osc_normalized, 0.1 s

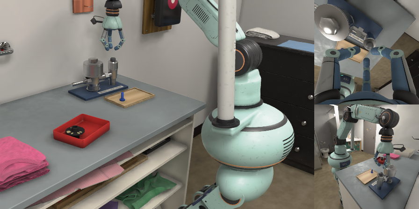R 612 7 200, -1 1 -100, -4 -100 -1, 27, tips 0 -25 143, 17 10 141, -17 10 142. Base. Camera -522 1158 607, 55 -74 -39, -79 -61 7

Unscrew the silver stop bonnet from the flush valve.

[-0.003, -0.014, -0.040, -0.005, 0.003, -0.012, 0.16, 0.000, 0.000, 0.000, 0.000, 0.000, 0.000, 0.000, 0.000, 0.000, 0.000, 0.000, 0.000]
